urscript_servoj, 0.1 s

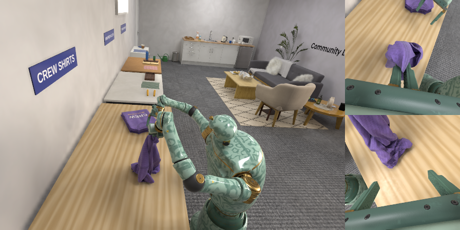R joints 138 87 -99 98 154 -103 -11, 493 -420 1010, 30 52 -80, 86 -51 -1, 110. L joints 125 8 -58 71 140 -110 25, 539 -69 1177, 10 -61 -79, -99 -13 -2, 7. Torso joints 174. Base. Camera 680 826 1781, -22 -86 -46, -98 19 9
servoj([2.4029, 1.5259, -1.7259, 1.7080, 2.6899, -1.8043, -0.1923]) # right
rq_move(0) # right
servoj([2.1783, 0.1404, -1.0118, 1.2309, 2.4375, -1.9126, 0.4371]) # left
rq_move(238) # left
set_torso([0.174])
set_base([0.000, 0.000, 0.0000])

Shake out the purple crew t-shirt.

servoj([2.3899, 1.5184, -1.7280, 1.6975, 2.7111, -1.7890, -0.2471]) # right
servoj([2.1832, 0.1493, -0.9680, 1.2257, 2.3982, -1.8526, 0.4348]) # left
rq_move(243) # left
